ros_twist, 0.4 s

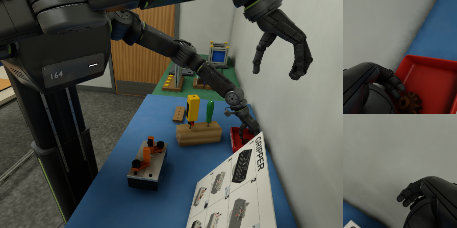R 623 143 440, 1 -1 -100, 95 30 1, 58, tips 12 4 105, 18 74 106, 3 75 106, -11 75 102, -23 77 91. L 566 460 30, 0 0 -100, -100 5 0, 34, tips 12 -16 104, 20 -64 105, 5 -60 105, -8 -34 52, -18 -33 47. Base. Camera 667 -315 570, -47 72 -51, 83 56 3

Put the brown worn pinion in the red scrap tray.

right_twist: {linear: {x: 0.001, y: 0.000, z: 0.000}, angular: {x: 0.00, y: 0.00, z: 0.00}}
right_gripper: {position: 0.059}
right_thumb: {thumb_x: 0.000, thumb_y: 0.000, thumb_z: 0.000}
right_index: {index_x: 0.000, index_y: 0.000, index_z: 0.000}
right_middle: {middle_x: 0.000, middle_y: 0.000, middle_z: 0.000}
right_ring: {ring_x: 0.000, ring_y: 0.000, ring_z: 0.000}
right_little: {little_x: 0.000, little_y: 0.000, little_z: 0.000}
left_twist: {linear: {x: 0.001, y: 0.002, z: 0.134}, angular: {x: 0.00, y: 0.00, z: 0.00}}
left_gripper: {position: 0.033}
left_thumb: {thumb_x: 0.000, thumb_y: 0.000, thumb_z: 0.000}
left_index: {index_x: 0.000, index_y: 0.003, index_z: 0.000}
left_middle: {middle_x: 0.000, middle_y: -0.004, middle_z: 0.001}
left_ring: {ring_x: 0.000, ring_y: 0.001, ring_z: 0.003}
left_little: {little_x: -0.001, little_y: 0.000, little_z: 0.002}
cmd_vel: {linear: {x: 0.000, y: 0.000}, angular: {z: 0.000}}
